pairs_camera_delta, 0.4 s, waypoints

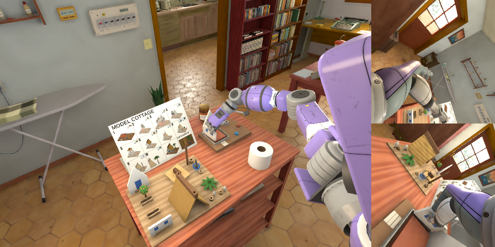R 139 42 1069, -20 61 77, -77 39 -50, 0, tips 16 35 124, 16 53 126, 7 45 63, -10 44 55. L -74 220 262, -22 -54 81, 90 -44 -5, 96, tips 15 12 123, 21 -106 124, 4 -106 125, -13 -107 122. Base. Camera 1597, -7 -79 -61

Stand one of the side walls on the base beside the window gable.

R: position x=-2 y=+0 z=+5 rotation rx=+0.2 ry=+2.4 rz=+2.8 thumb thumb_x=+1 thumb_y=+11 thumb_z=-4 index index_x=+2 index_y=-12 index_z=-5 middle middle_x=+0 middle_y=+0 middle_z=+0 ring ring_x=+0 ring_y=+0 ring_z=+0 | base forward=+0 left=+0 turn_left=+0.0
